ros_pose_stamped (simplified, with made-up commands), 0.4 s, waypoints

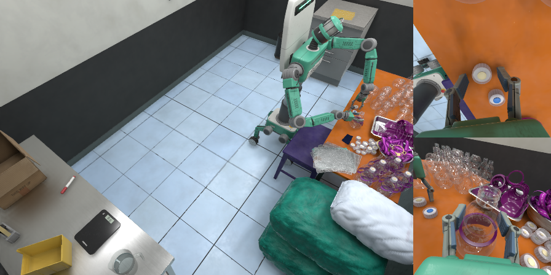R 594 -39 106, 72 66 -21, 68 -73 0, 62. L 526 186 20, 0 0 -100, 100 -9 0, 58. Base. Camera 557 -1929 1602, -42 49 -77, 78 63 -2
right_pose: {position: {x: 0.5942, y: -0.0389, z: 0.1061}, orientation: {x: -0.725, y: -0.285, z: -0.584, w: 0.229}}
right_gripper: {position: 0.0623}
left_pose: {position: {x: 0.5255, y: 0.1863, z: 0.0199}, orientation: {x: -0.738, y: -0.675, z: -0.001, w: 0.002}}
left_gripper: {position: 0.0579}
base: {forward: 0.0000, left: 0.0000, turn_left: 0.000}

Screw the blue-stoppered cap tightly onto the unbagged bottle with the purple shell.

right_pose: {position: {x: 0.5948, y: -0.0389, z: 0.1062}, orientation: {x: -0.724, y: -0.285, z: -0.585, w: 0.229}}
right_gripper: {position: 0.0527}
left_pose: {position: {x: 0.5356, y: 0.1326, z: 0.0599}, orientation: {x: -0.734, y: -0.679, z: 0.001, w: 0.001}}
left_gripper: {position: 0.0578}
base: {forward: 0.0002, left: -0.0002, turn_left: 0.000}
